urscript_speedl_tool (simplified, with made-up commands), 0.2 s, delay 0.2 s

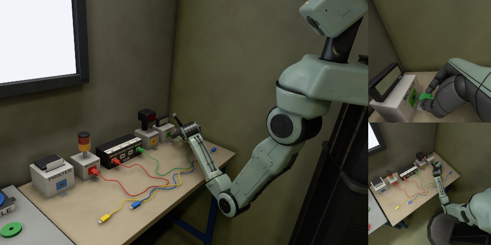R 17 615 1236, -56 67 49, 65 -2 76, 5, tips 21 39 148, 21 72 150, 8 54 76, -13 51 67. Base. Camera 666, 4 40 92, 99 -10 0

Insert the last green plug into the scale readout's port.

speedl(in_tool([0.007, -0.001, 0.009, 0.01, -0.02, 0.00]), a=5)
rq_move(255)
set_thumb([0.000, 0.000, 0.000])
set_index([0.000, 0.000, 0.000])
set_middle([0.000, 0.000, 0.000])
set_ring([0.000, 0.000, 0.000])
set_base([0.000, 0.000, 0.00])
